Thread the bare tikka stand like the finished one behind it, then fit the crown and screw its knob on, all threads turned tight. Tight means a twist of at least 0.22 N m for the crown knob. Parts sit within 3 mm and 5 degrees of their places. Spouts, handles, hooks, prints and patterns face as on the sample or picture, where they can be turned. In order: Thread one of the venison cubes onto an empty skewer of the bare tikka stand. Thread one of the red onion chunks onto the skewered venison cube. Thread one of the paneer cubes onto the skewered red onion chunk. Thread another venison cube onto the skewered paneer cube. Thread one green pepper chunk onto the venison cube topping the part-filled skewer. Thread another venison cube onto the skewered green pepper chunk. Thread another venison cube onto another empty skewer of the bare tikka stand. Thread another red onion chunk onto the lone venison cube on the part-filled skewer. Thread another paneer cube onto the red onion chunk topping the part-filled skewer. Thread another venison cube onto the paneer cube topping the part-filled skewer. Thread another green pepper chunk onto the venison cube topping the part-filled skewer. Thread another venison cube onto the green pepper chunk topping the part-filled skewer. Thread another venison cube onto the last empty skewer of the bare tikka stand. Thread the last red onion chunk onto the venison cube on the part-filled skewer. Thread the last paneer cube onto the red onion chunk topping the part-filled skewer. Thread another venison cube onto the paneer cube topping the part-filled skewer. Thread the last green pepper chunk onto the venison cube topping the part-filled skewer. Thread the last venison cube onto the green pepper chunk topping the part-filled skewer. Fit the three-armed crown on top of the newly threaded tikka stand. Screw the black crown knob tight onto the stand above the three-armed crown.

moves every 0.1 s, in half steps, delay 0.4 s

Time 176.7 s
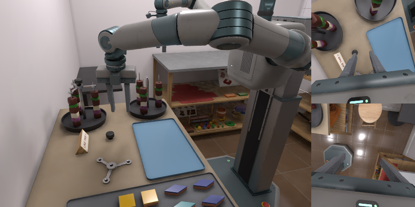C526 R507566581500600500475500597128e566494643 L465593414500599511600500498045e545511379

L490554372489506503500
L491552394491504501500
L491546419
L496530450
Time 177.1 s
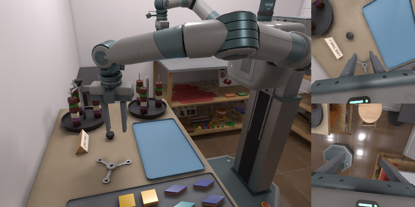C526 R507566581500600500475500597128e566494643 L464601392501600504600500493045e547517374

hold
hold
hold
hold
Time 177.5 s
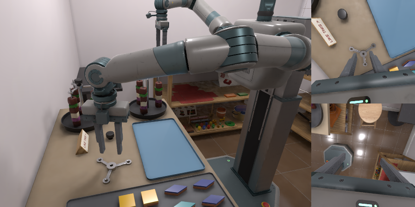C526 R507566580500600500475500597128e566494643 L462609377501600501600500491045e546525373

hold
L504520501
L506542502
L506560500
L505560497
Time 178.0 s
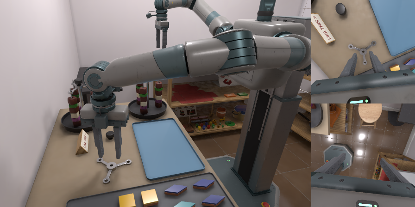C526 R507566581500600500475500597128e566494643 L462609376500600500600500491045e546525373

L503544499e490526509
Le492512510
hold
L504500499
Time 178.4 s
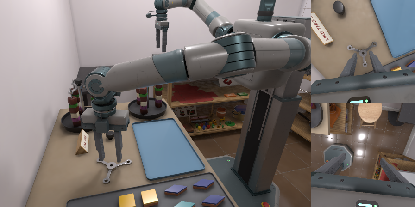C526 R507566581500600500475500597128e566494643 L463616376500600500600500491045e546529373

hold
L503500499500500500478
L503500499
hold
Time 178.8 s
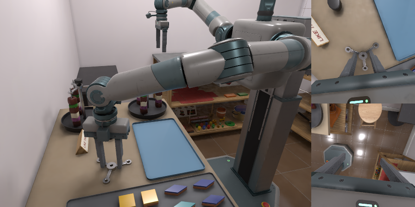C526 R507566581500600500475500597128e566494643 L463620376500600500600500491045e545530373

hold
hold
hold
L503474499
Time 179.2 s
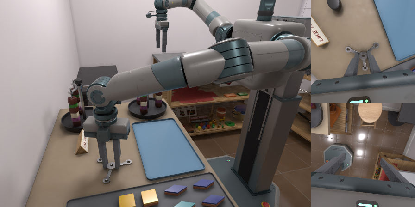C526 R507566580500600500475500597128e566494643 L463620376500600500600500491029e545530374

L504448501
L507414517
L515394537
L522394566500502500500
L529404590500504500500
